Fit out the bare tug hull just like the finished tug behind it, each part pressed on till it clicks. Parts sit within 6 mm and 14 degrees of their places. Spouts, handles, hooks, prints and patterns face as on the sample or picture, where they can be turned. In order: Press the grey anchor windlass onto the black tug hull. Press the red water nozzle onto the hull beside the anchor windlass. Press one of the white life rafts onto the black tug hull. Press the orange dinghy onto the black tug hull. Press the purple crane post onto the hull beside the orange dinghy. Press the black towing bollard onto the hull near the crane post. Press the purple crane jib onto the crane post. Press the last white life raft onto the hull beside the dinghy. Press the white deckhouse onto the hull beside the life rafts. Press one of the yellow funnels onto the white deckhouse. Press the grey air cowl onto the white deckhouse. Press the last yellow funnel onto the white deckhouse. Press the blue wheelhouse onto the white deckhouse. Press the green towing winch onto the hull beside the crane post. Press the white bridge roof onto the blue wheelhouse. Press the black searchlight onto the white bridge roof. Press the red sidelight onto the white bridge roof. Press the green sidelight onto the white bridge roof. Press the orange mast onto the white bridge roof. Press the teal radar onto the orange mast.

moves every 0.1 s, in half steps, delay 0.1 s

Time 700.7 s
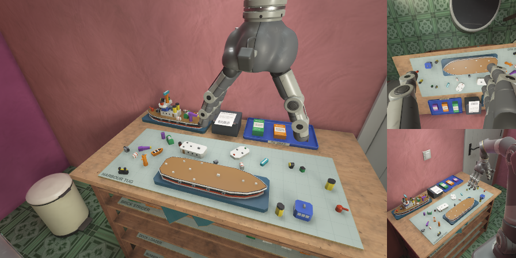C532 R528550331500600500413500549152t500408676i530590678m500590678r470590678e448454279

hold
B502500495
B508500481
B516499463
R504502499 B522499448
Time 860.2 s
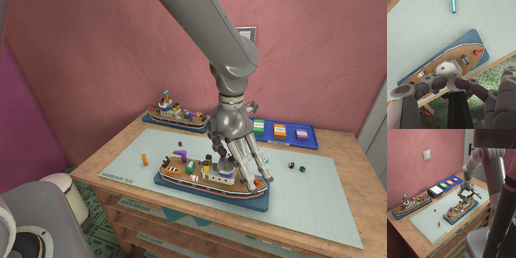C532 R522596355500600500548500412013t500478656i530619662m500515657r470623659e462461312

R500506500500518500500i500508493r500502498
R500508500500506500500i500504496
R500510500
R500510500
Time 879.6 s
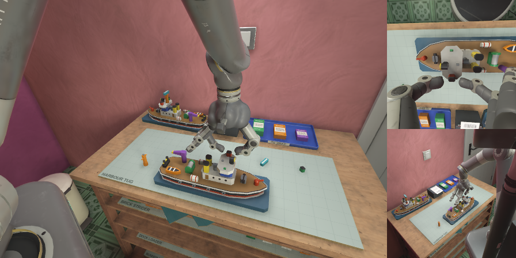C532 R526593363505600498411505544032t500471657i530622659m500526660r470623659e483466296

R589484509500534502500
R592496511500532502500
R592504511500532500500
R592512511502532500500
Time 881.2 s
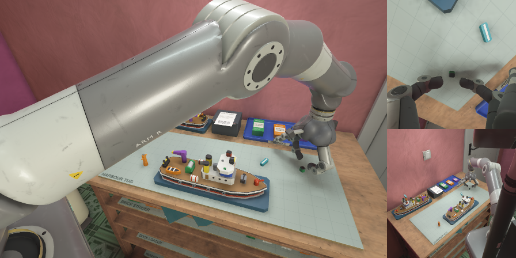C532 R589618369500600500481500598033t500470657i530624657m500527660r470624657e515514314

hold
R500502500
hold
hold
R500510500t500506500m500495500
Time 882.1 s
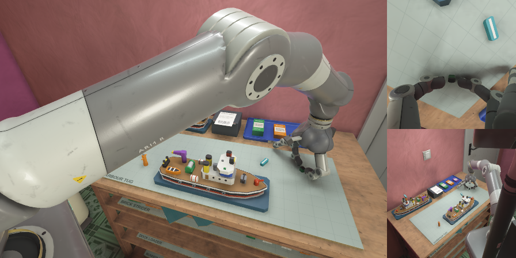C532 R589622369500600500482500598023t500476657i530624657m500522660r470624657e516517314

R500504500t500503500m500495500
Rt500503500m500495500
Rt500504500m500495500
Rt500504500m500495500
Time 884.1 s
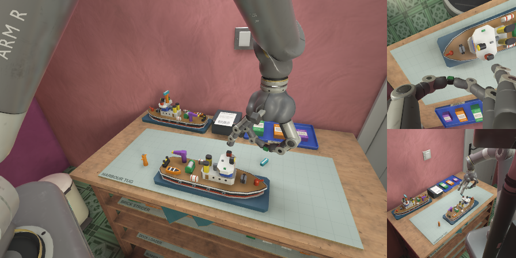C532 R543587355504600498422504563011t500479658i530597675m500514659r470597675e486466292

R398492469496466501500
R401504470498466500500
R420522475498468500500
R446536482498472500500
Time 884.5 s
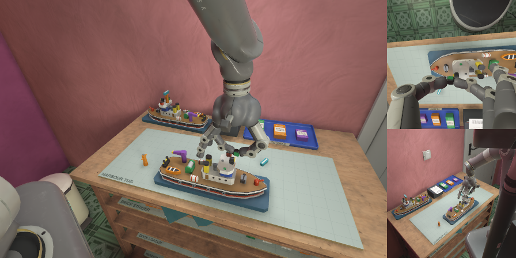C532 R522588349506600498409506541011t500480658i530594677m500514660r470594676e473458288

R474536493498484502500
R491528498
R500518498
hold
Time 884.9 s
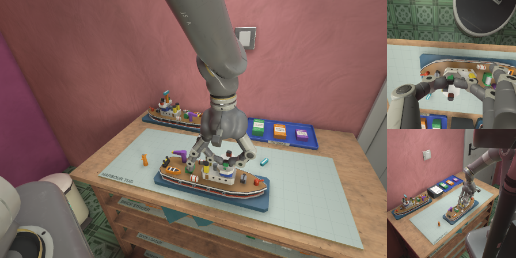C532 R519594348505600498406506534011t500480658i530594677m500514660r470594676e475459289

R500502502
R500502502
hold
hold
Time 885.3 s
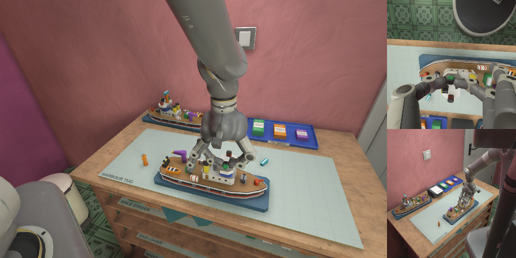C532 R519595348505600498406506534011t500480658i530594677m500514660r470594676e475459289

hold
R498500500500498500500
R496502503
R496506503
R498508500
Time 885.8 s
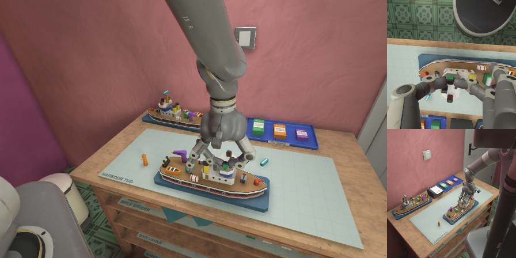C532 R518595349505600498406506534011t500480658i530594677m500514660r470594676e476460289

R500512500
R500514500
R500510500
hold
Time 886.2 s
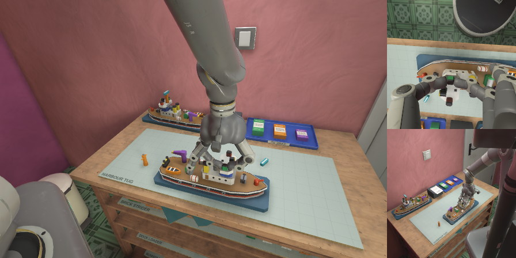C532 R518598349505600498406506533011t500480657i530594677m500514659r470594676e477460290

hold
R500500500t500504498m500495498
R500498500t500501499m500498499
R500498500t500499500m500501500
Rt500498500m500502500
Rt500497500m500503500
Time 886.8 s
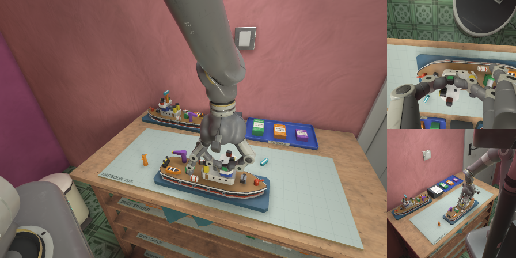C532 R518597349505600498406506533014t500478658i530594677m500515660r470594676e477460290

Rt500496500m500504500
Rt500495500i500515492m500507500r500513493
Rt500498500i500520488r500522488
Ri500520487
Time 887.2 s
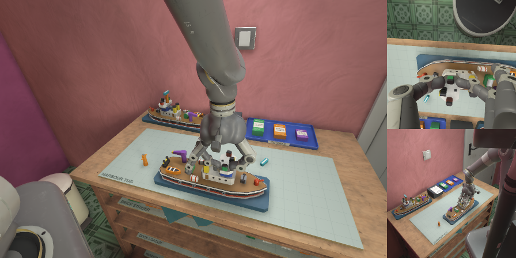C532 R518597349505600498406506534024t500474658i530606671m500522660r470606670e477460290

R500496500t500499500i500515489m500503500r500513492
R500484500i500512492r500510492
R494474503m500502500r500508493
R467468517i500504497r500506495
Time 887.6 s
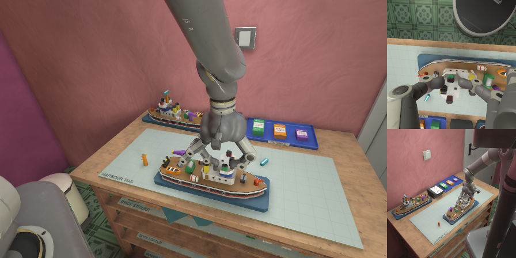C532 R518594349505600498406505534028t500474657i530622659m500525660r470621660e475459289

R439470532i500502498
R418480540500500502500
R409492546500502502500
R409500546500502502500
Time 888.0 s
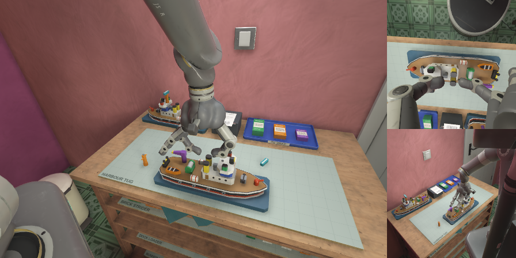C532 R502590358505600498406505534029t500473657i530624657m500525660r470625657e467456291

R406504549501502504500
R408508549
R409510546503502504500
R407514547
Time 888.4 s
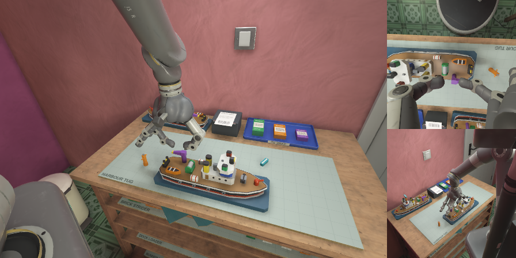C532 R481591369503600499407503536029t500473657i530624657m500525660r470624657e464456298

R407516547
R411522546501500504500
R413528545501502504500
R415538543503502504500e507526556
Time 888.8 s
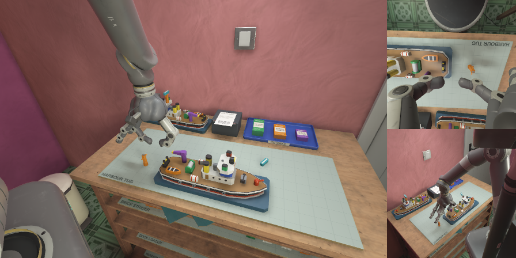C532 R461596379501600499407502537029t500473657i530624657m500525660r470624657e463460308

R426546539
R454552525
R480552510
R496536501
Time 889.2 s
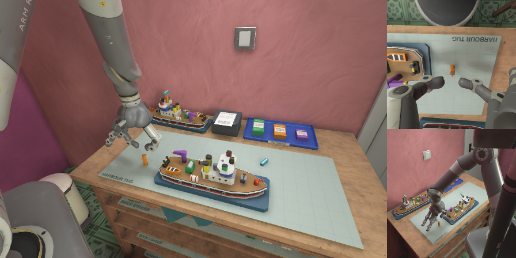C532 R450607385501600499407501537029t500473657i530624657m500525660r470624657e464466320

R500516498
R502506498
hold
hold
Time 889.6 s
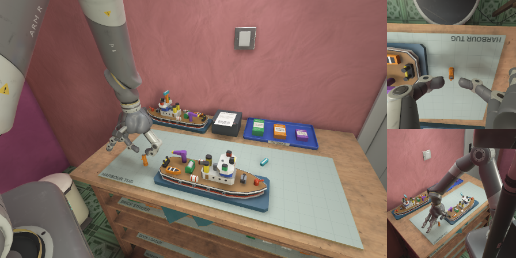C532 R450610385500600500407500537029t500473657i530624657m500525660r470624657e465467321

R500500500
hold
hold
R500516500t500505500m500495500
R500532500
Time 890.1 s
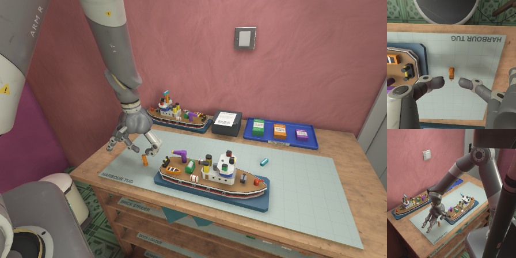C532 R450611385500600500407500537027t500474657i530624657m500524660r470624657e465468322

R500532500m500495500
R500522500t500503500m500495500
R500512500m500495500
R500506500t500503500m500495500
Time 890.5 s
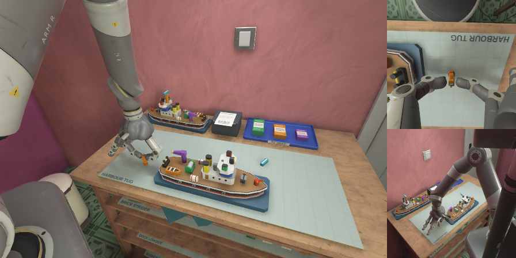C532 R450617385500600500407500537016t500478658i530624657m500518660r470624657e466470326

Rt500503500m500495500
Rt500504500m500495500
Rt500504500m500495500
Rt500500499m500498499
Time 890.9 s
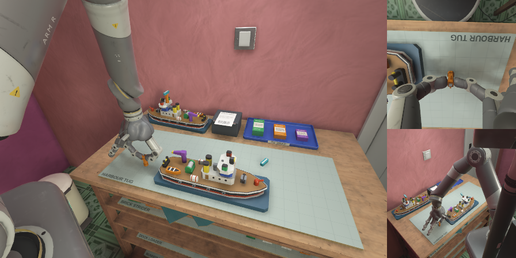C532 R450617385500600500407500537009t500481658i530624657m500513661r470624657e466470326

R502498500t500503498i500497503m500494496r500496503
R502488500t500509494i500496504m500485490r500493506
R504472499t500515490i500493506m500476483r500492506
R519448492t500517489i500492506m500473480r500492506
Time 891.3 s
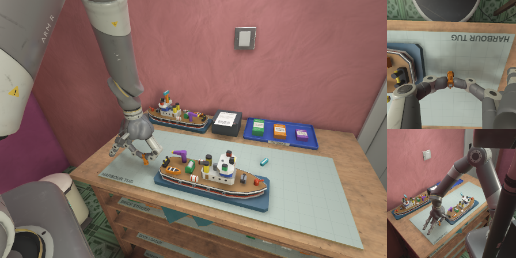C532 R450614385500600500407500537006t500482656i530620661m500512659r470618662e466469324

R536430485500500502500t500518490i500492506m500472481r500492506
R555430477i500492506r500492505
R570436474500498502500i500492505r500492505
R578444471i500492505r500492505
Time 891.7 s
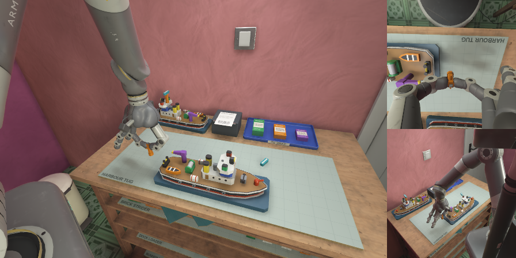C532 R461599381499600501407499536005t500483657i530610668m500512659r470608669e466461309

R583452467i500492505m500471480r500492505
R585458465i500492505r500492505
R587462467498498502500i500492504r500492504
R589468466
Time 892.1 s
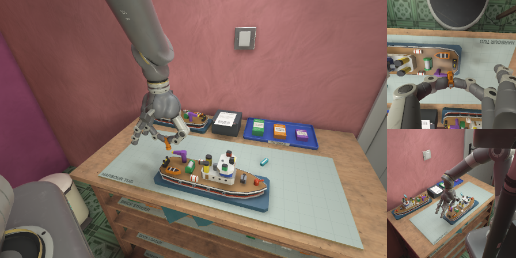C532 R480589373498600501406498535005t500483657i530600674m500512659r470599675e466457297

R591472464i500495502
R591476464500500500500
R591478464i500497501r500498501
R593484464
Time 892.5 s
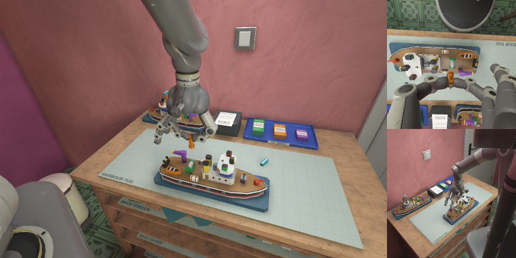C532 R500583364497600501406497535005t500483657i530595676m500512659r470596676e469457290

R591492464500500500500
R577506469
R559518476
R533524490
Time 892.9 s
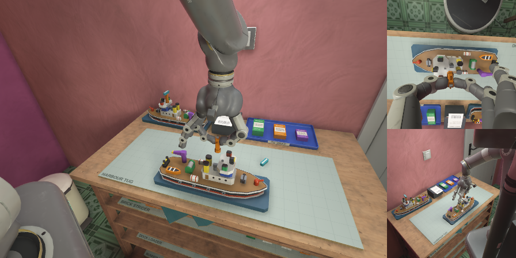C532 R517584357497600501406496535005t500483657i530594676m500512659r470595676e476459287

R510526498
R500518500500498498500
hold
R500502500500500500500
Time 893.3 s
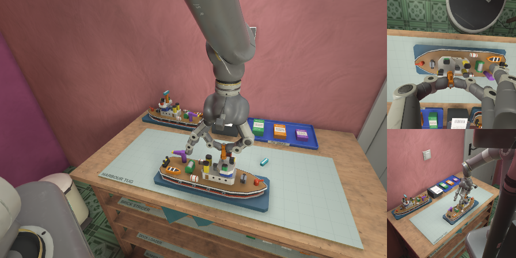C532 R518588357497600501406497534005t500483657i530594676m500512659r470594676e478461288

R500502500
hold
hold
R496502499
R494504499500502500500
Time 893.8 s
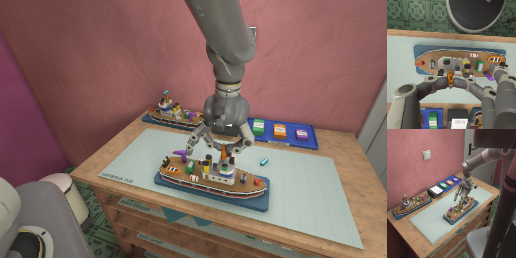C532 R518588357497600501406497534005t500483657i530594676m500512659r470594676e478461288

R496506501
R498508500
R500514500
R500516500
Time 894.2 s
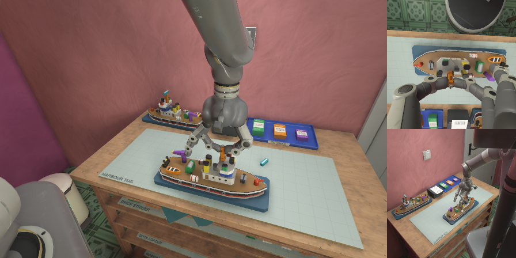C532 R518590357497600501406497535005t500483657i530594676m500512659r470594676e479461289

R498510500
hold
hold
R500520500
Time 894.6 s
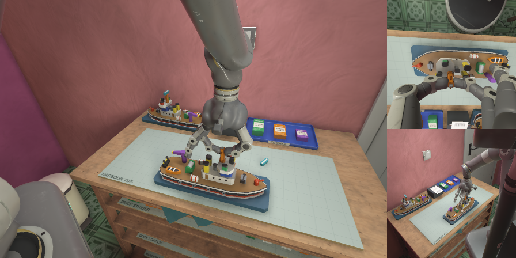C532 R518591357497600501406497535005t500483657i530594676m500512659r470594676e479462289

R500534500
R498532498
hold
R498526498
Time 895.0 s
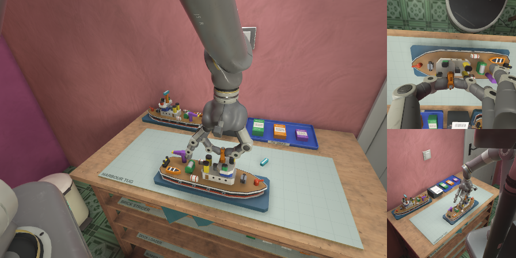C532 R518593357498600502406497535006t500483655i530594676m500512658r470594676e480462290

hold
R498522498t500513494m500477487
R498512498t500505498m500491496
R498500498t500499500m500500501
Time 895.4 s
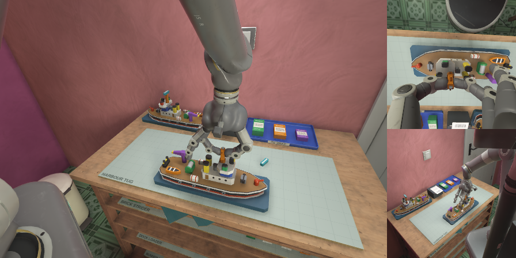C532 R518593357498600502406497535006t500482655i530594676m500512658r470594676e480462289

R498498498t500498500m500502500
Rt500497500m500503500
Rt500496500m500504500
Rt500495502i500514493m500507501r500515492
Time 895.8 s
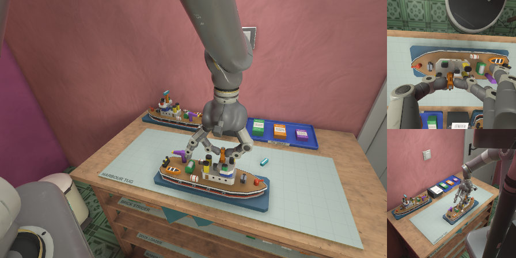C532 R517592357497600501406497535013t500479656i530594676m500515658r470594676e480462289

Rt500495502i500520489r500519489
Rt500498501i500517490m500504501r500523486
R502496502t500497501i500515490m500506501r500515489
R504484501500504500500t500497501i500511492r500511492
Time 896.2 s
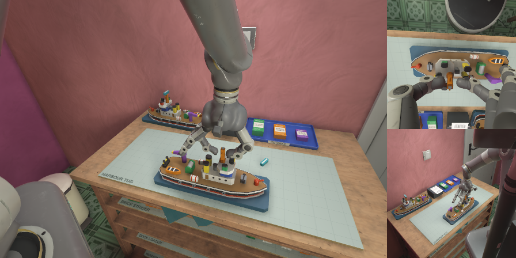C532 R518592357497600501406497535023t500475657i530615665m500522660r470618662e480462289

R511470506500508500500i500509493r500506495
R532460520500510498500
R558462536500514498500i500503497
R576478544498518500500r500501499
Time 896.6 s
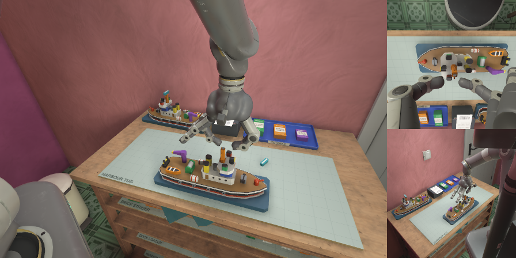C532 R525584361498600501409498542029t500473658i530624658m500525660r470624658e480462290

R584496547498520500500e557544532
R585512549500522498500e558552536
R580528545500522498500
R576542544500520498500
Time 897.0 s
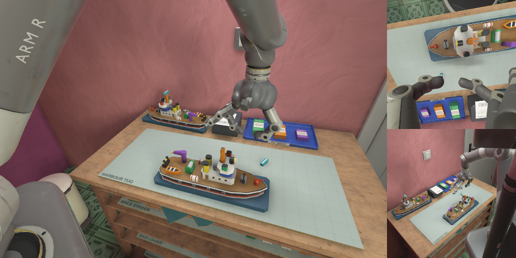C532 R543586371498600500418498556030t500472658i530624657m500525660r470624657e493474299

R571556541499520496500
R560570535501522496500
R546580528501520496500
R534590520502516498500
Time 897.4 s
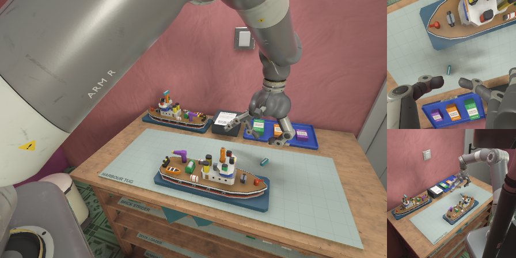C532 R557601379499600500428499569030t500472658i530624657m500525660r470625657e503489309

R523590512502512498500
R509578504502508498500
R502560502502506498500
R498536500
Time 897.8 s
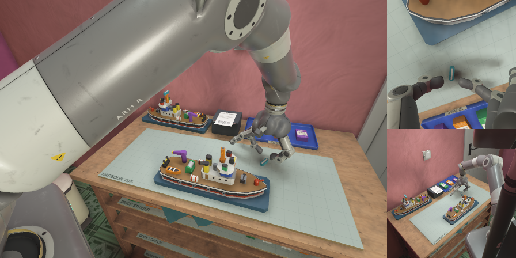C532 R560618380499600500433500574030t500472658i530624657m500525660r470625657e508499313

R500516500500500498500
R500506498
hold
hold
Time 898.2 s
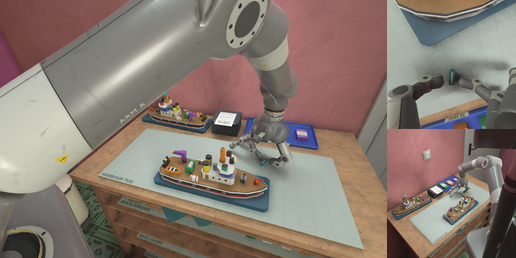C532 R560620380500600500433500574030t500472658i530624657m500525660r470625657e508500314

hold
hold
R498510502t500506500m500495500
R500518502
R500518500m500495500
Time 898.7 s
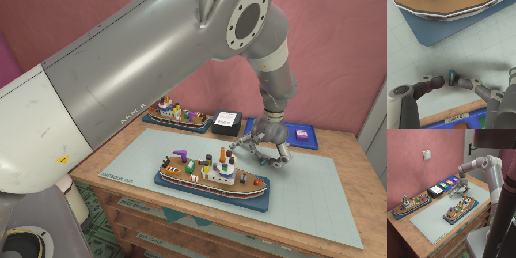C532 R560622381500600500433500574023t500476658i530624657m500522660r470625657e508501314

R500512500t500503500m500495500
Rt500503500m500495500
R500504500t500503500m500495500
Rt500504500m500495500
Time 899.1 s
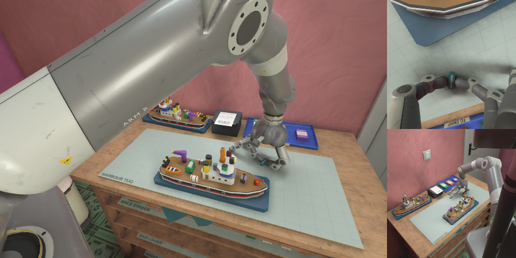C532 R560624381500600500433500574014t500479658i530624657m500516660r470625657e509502315

Rt500504500m500495500
Rt500499500m500499500
Rt500500498i500499501m500497498r500499501
Rt500502497i500495505m500495496r500493505
R500498500t500504497i500493506m500493496r500493506
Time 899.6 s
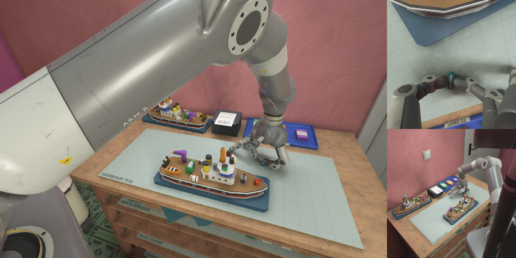C532 R560624380500600500433500574010t500480658i530624657m500514660r470624658e509502315

R500492500t500504498i500493506m500494497r500492506
R500480498500496500500t500505499i500492506m500494498r500492506
R498468498500492500500i500492506r500492506
R491446496500488500500i500492506r500492505
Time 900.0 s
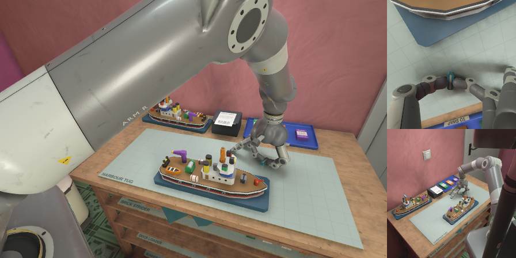C532 R560621380500600500431500573008t500481657i530615665m500513659r470614665e508500314

R482426489500486500500t500505498i500492505m500493497r500492505
R472418483500484500500i500492505m500492497r500492505
R463420477500482500500r500492505
R454426472498480500500i500494503r500492504
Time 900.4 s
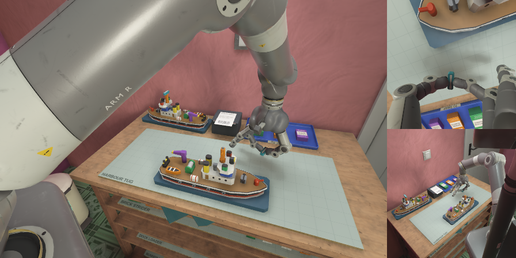C532 R555605378501600500424500564008t500482658i530605671m500513660r470604672e502486307

R447428470498480502500r500493503
R443434466498480502500i500496502r500495502
R438440463498482500500i500496502r500497502e457442455
R434448462498482500500e452446454
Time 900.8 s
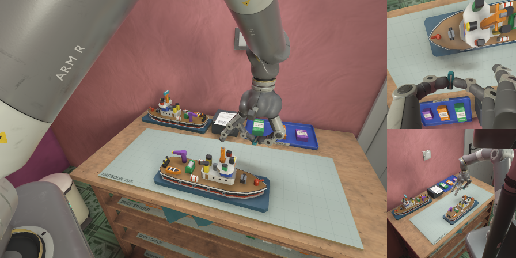C532 R543590371501600500414501552008t500482658i530600674m500513660r470596675e491472298

R433452460498482502500e445448460
R429458459498482502500i500497501m500492496r500499500e439450461
R429466459498484502500
R435488462498488502500
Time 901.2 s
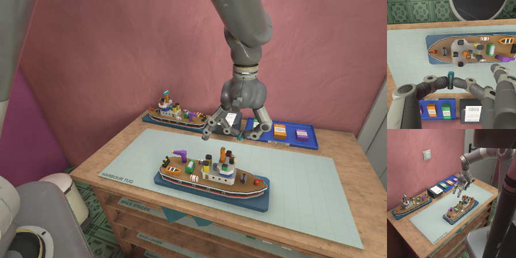C532 R527580362501600500408501540008t500482658i530596676m500513660r470594677e478461289

R447508470500492502500
R470520483500496502500
R491522494
R500518500
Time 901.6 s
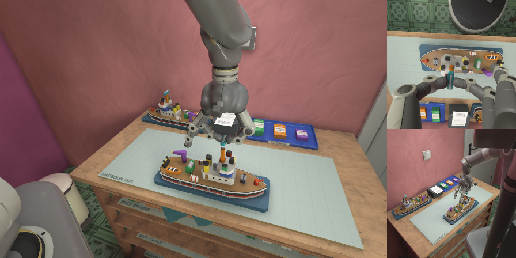C532 R518582357501600500406501535008t500482658i530595676m500513660r470595676e474458287

R500510500
R500504500
hold
hold
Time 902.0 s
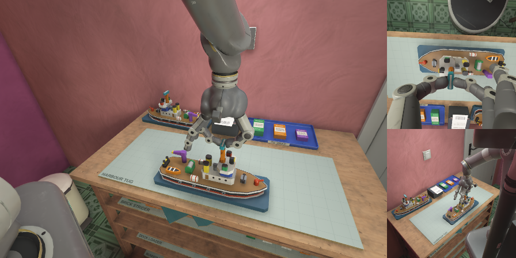C532 R518584357500600500406500535008t500482658i530595676m500513660r470595676e475459288

hold
R500502500500498500500
R500504500
R500512500
